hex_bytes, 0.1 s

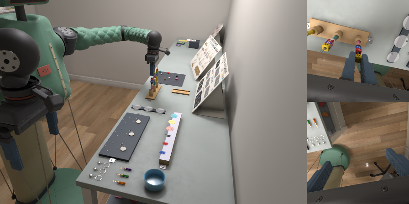R -244 335 386, 0 100 0, -23 0 -97, 110. L 16 501 1268, 0 100 0, -24 0 -97, 12. Base. Camera 1526, 2 48 87, 100 -4 0

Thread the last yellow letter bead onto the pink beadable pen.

8008008008008008000007FF80081C800800800EB9800800800
